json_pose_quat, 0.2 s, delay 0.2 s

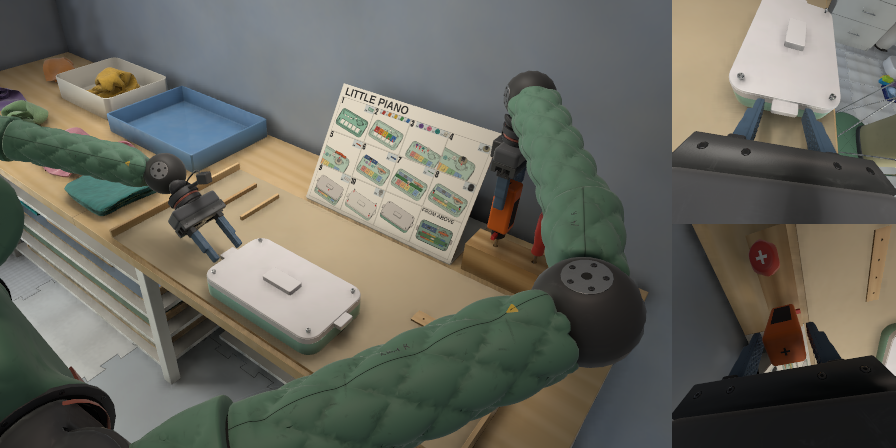R 950 -231 197, 0 0 -100, -100 -5 0, 60. L 565 194 55, 5 -82 -57, -100 -6 0, 53. Camera 33 -596 802, 60 54 -59, 67 -74 1
{"right": {"position": [0.950, -0.231, 0.197], "rotation": [0.001, -0.726, 0.688, -0.001], "gripper": 0.060}, "left": {"position": [0.565, 0.194, 0.055], "rotation": [0.317, 0.646, -0.608, 0.336], "gripper": 0.053}}

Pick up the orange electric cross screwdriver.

{"right": {"position": [0.949, -0.231, 0.168], "rotation": [0.002, -0.725, 0.688, -0.001]}, "left": {"position": [0.565, 0.190, 0.053]}}
